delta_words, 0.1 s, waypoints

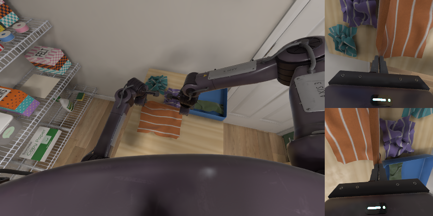R 125 667 366, 6 97 25, 23 -26 94, 2. L -105 667 422, 6 96 25, -23 26 -94, 3. Base. Camera 1554, 0 87 49, 100 0 0

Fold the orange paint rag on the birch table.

R right 0 tipaway 0 close 2 L near 1 tipaway 0 close 3
